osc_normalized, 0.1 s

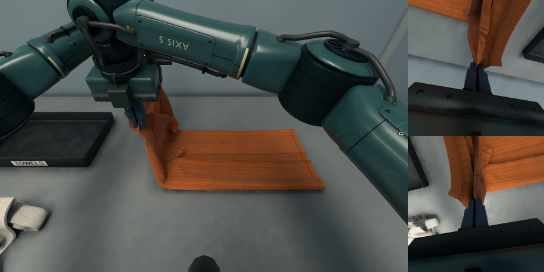R 461 138 1013, 17 1 -99, 1 -100 -1, 3. L 676 137 1014, 40 -1 -92, -1 100 -1, 3. Base. Head 0 40. Camera 114 0 1264, 77 0 -64, 0 -100 0

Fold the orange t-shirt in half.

[0.000, 0.000, 0.000, 0.000, 0.000, 0.000, 0.99, 0.000, 0.000, 0.000, 0.000, 0.000, 0.000, 0.91, 0.000, -0.101, 0.000, 0.000, 0.000]
